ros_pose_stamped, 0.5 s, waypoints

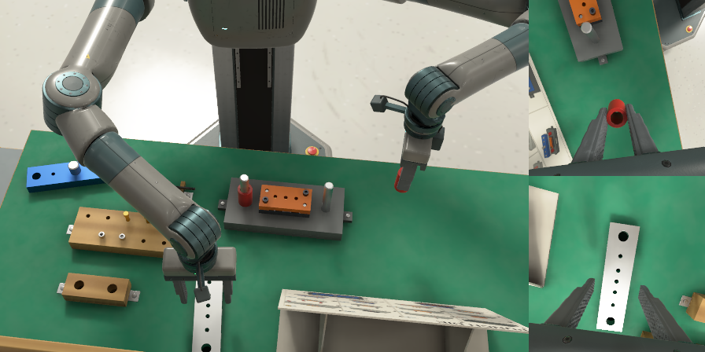R 743 -103 916, 0 0 -100, -2 -100 0, 76. L 535 306 1016, 0 1 -100, -97 26 0, 31. Base. Camera 1268 0 2117, -56 1 -83, 2 100 0
right_pose: {position: {x: 0.7429, y: -0.1029, z: 0.9163}, orientation: {x: -1.000, y: 0.011, z: -0.001, w: 0.000}}
right_gripper: {position: 0.0758}
left_pose: {position: {x: 0.5345, y: 0.3058, z: 1.0162}, orientation: {x: -0.609, y: 0.793, z: 0.001, w: 0.003}}
left_gripper: {position: 0.0309}
base: {forward: 0.0000, left: 0.0000, turn_left: 0.000}

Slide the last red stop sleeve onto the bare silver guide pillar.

right_pose: {position: {x: 0.7426, y: -0.1029, z: 0.9164}, orientation: {x: -1.000, y: 0.010, z: -0.001, w: 0.000}}
left_pose: {position: {x: 0.5277, y: 0.1865, z: 1.0494}, orientation: {x: -0.595, y: 0.804, z: 0.000, w: 0.001}}
left_gripper: {position: 0.0209}
base: {forward: -0.0001, left: -0.0001, turn_left: 0.000}
